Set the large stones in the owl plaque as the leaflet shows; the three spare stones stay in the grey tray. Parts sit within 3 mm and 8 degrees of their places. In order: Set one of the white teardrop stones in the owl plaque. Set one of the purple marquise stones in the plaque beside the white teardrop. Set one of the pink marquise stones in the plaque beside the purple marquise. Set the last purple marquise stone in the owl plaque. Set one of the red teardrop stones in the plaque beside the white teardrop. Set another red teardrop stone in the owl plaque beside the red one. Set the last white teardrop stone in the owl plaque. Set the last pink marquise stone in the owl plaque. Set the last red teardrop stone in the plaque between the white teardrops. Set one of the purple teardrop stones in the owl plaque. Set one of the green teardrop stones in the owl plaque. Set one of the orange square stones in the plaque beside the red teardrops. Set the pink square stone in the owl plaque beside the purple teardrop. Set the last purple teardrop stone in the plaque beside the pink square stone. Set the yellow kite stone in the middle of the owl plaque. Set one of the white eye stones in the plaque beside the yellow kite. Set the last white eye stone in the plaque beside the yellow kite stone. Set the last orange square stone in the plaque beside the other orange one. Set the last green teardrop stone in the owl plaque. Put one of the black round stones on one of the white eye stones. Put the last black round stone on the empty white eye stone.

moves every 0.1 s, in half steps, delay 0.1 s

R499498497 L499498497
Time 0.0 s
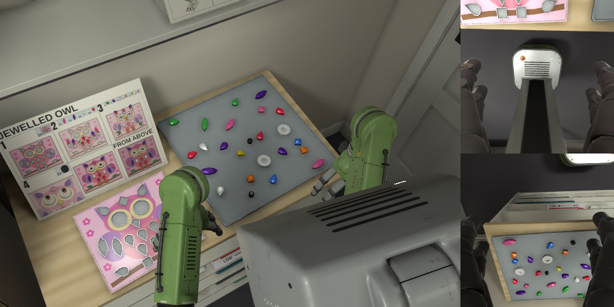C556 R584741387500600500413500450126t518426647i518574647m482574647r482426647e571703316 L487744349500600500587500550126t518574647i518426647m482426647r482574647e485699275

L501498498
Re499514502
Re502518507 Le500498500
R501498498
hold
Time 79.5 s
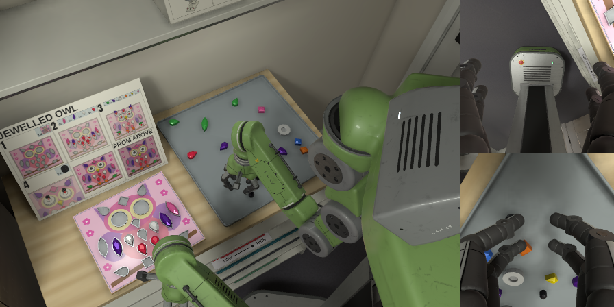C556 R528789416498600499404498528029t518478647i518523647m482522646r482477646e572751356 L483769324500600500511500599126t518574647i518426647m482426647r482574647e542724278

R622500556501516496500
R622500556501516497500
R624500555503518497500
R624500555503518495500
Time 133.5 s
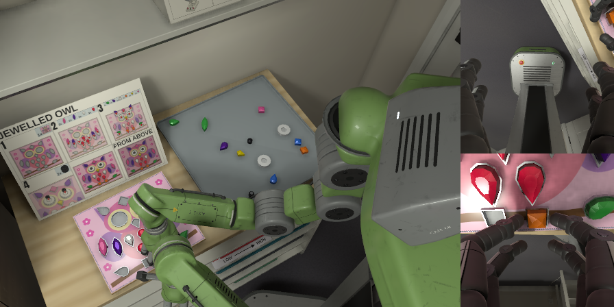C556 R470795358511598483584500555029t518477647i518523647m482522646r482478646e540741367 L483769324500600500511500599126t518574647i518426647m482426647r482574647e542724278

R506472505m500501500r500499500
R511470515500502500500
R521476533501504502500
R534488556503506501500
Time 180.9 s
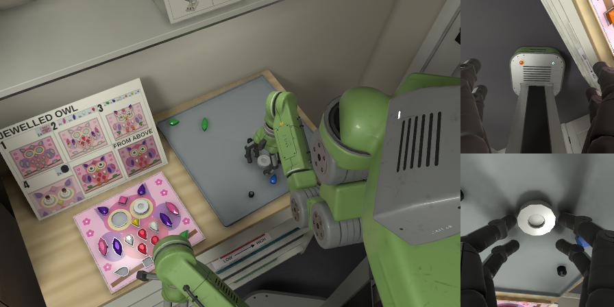C556 R540797438488598485576500435044t518470647i518531647m482530646r482470647e564742372 L483769324500600500511500599126t518574647i518426647m482426647r482574647e542724278

Rt500502500i500498500m500498500
Rt500504499i500495499m500496499r500505498
R501494497t500504499i500494499m500496499r500505499
R501482497
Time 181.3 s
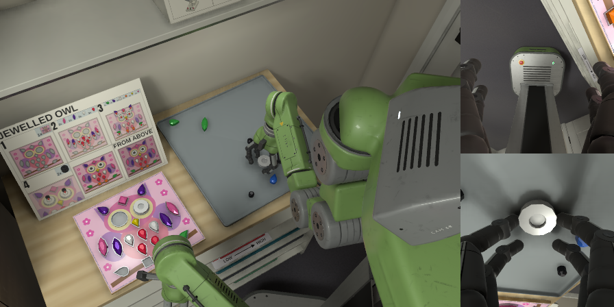C556 R540797438488598485576500435040t518473647i518529647m482526646r482475646e564742372 L483769324500600500511500599126t518574647i518426647m482426647r482574647e542724278

R494470495501502502500
R485464492501506502500
R465466482500512500500
R440476470500520500500
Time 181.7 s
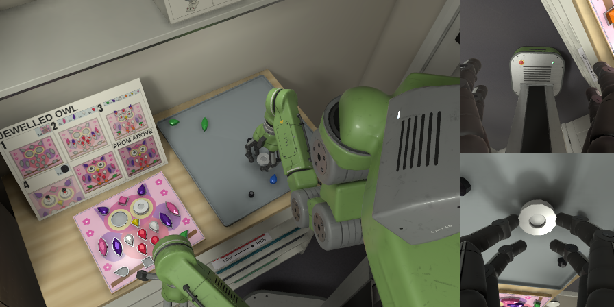C556 R538791437486598486574500433040t518473647i518529647m482524645r482478646e564741371 L483769324500600500511500599126t518574647i518426647m482426647r482574647e542724278

R417488461500528500500
R395494451500536500500
R385496446501540502500
R380498443499542503500
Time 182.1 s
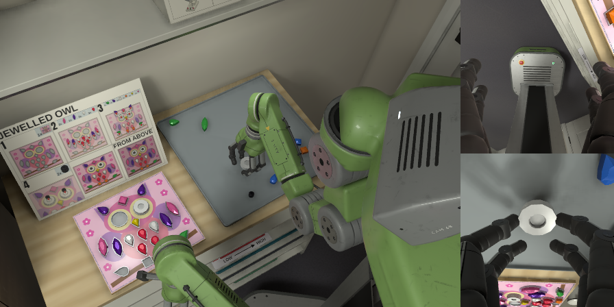C556 R518789428485598489558500418040t518473647i518529647m482524645r482478646e564744368 L483769324500600500511500599126t518574647i518426647m482426647r482574647e542724278

R380498445499542503500
R380498445499542503500
R380498443499542504500
R380498443499542504500
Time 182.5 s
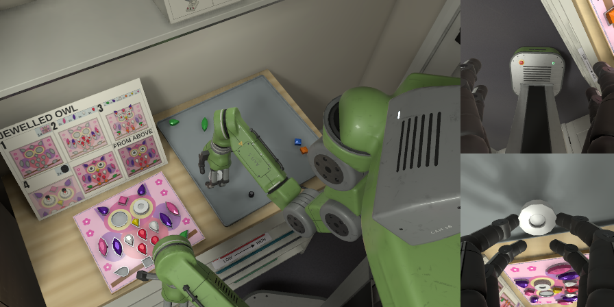C556 R493789417482598494530500405040t518473647i518529647m482524645r482478646e559748372 L483769324500600500511500599126t518574647i518426647m482426647r482574647e542724278

R380498445499542503500
R380498445501540502500
R380496445501540504500
R382496445499542504500
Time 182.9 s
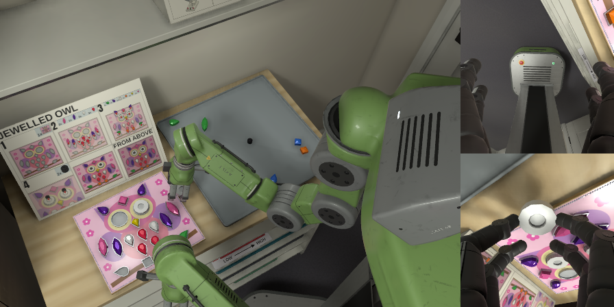C556 R467789405481598501501501400040t518473647i518529647m482524645r482478646e545747375 L483769324500600500511500599126t518574647i518426647m482426647r482574647e542724278

R383496447499542503500
R385496446501542502500
R392496450501538502500
R407496456499532503500
